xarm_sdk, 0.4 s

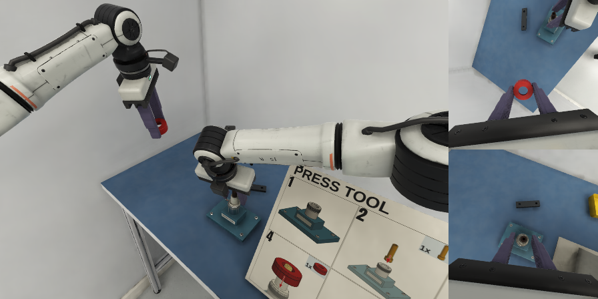R 591 18 954, 41 -15 -90, -35 -94 0, 44. L 668 239 1127, 32 0 -95, -94 -8 -32, 49. Base. Camera 159 8 1392, 84 8 -54, 9 -100 0
right.set_servo_cartesian([590.8, 18.0, 953.9, 179.9, -26.1, -20.3])
right.set_gripper_position(293)
left.set_servo_cartesian([667.7, 239.4, 1127.2, -161.3, -1.4, -85.8])
left.set_gripper_position(323)
base.move(0.0, 0.0, 0.0)

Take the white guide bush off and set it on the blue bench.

right.set_servo_cartesian([590.9, 18.5, 954.3, 179.9, -26.1, -20.3])
right.set_gripper_position(45)
left.set_servo_cartesian([667.7, 239.5, 1127.3, -161.4, -1.4, -85.7])
left.set_gripper_position(257)
